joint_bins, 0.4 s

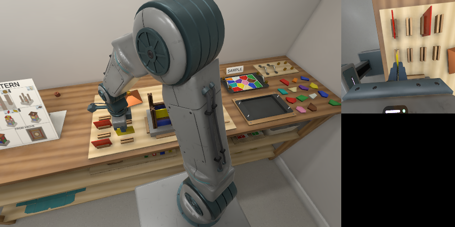R joints -22 16 10 123 2 37 -57, 403 223 117, 1 9 -100, 100 -6 0, 3. Torso joints 527. Camera -5 129 682, 60 -18 -78, -29 -96 0

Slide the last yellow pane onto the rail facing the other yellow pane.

159 107 121 112 139 166 85 0 128
